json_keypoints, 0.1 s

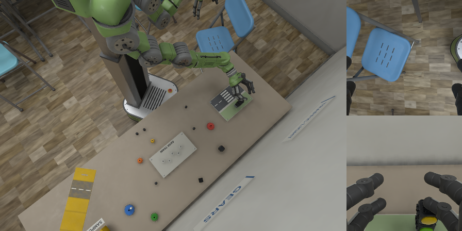R 678 2 128, 83 -44 -34, -46 -89 0, 50, tips 18 -33 146, 18 33 146, -18 33 146, -18 -33 147. L 261 428 213, 33 6 -94, -51 -83 -23, 126, tips 18 74 147, 18 -74 147, -18 -74 147, -18 74 147. Base. Camera 412 -575 1163, -9 28 -96, 93 36 2
{"right": {"points": [577.9, 54.4, 168.8, 694.1, 32.8, 128.4, 661.8, -28.9, 128.5], "thumb": [18.4, -32.8, 146.3], "index": [18.4, 32.8, 146.3], "middle": [-18.4, 32.9, 146.4], "ring": [-18.4, -32.9, 146.8]}, "left": {"points": [221.4, 420.4, 325.8, 223.1, 367.4, 195.7, 298.2, 488.1, 229.6], "thumb": [18.4, 74.0, 146.6], "index": [18.4, -74.1, 146.5], "middle": [-18.4, -74.1, 146.5], "ring": [-18.4, 74.1, 146.5]}, "base": [0.0, 0.0, 0.000]}

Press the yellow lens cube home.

{"right": {"points": [578.4, 52.8, 176.4, 694.5, 31.5, 135.4, 661.9, -30.5, 135.2], "thumb": [18.4, -33.0, 146.3], "index": [18.4, 33.2, 146.3], "middle": [-18.4, 32.6, 146.7], "ring": [-18.4, -33.2, 146.3]}, "left": {"points": [222.8, 420.3, 325.3, 224.6, 367.4, 195.2, 299.7, 488.1, 229.2]}, "base": [0.1, 0.0, 0.000]}
